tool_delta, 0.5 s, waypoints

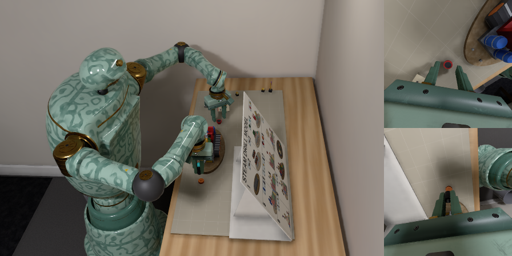R -78 1061 1020, -1 100 -1, -99 -1 13, 12. L 12 1106 1382, -1 100 0, -92 -1 -39, 39. Base. Camera 1152, -6 64 76, 100 10 0

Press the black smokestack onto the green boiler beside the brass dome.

R381490469501499500488 L500500500500500500500 B500500500
